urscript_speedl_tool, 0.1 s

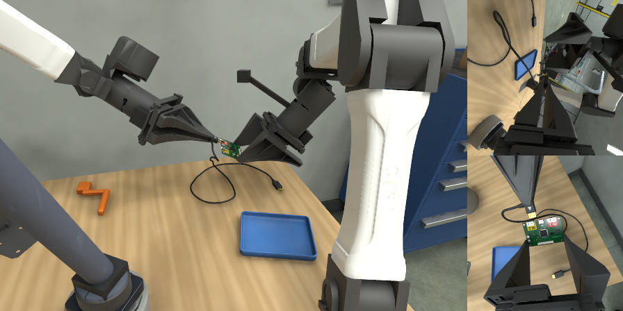R 33 320 549, -59 80 -10, -9 5 99, 64. L -32 288 536, 87 36 -35, 40 -91 7, 7. Camera 421, 3 52 85, 100 -6 0

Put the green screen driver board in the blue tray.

speedl(in_tool([0.000, 0.000, 0.000, 0.00, 0.00, 0.00]), a=5) # right
rq_move(71) # right
speedl(in_tool([-0.020, -0.010, 0.004, 0.02, -0.12, 0.00]), a=5) # left
rq_move(255) # left
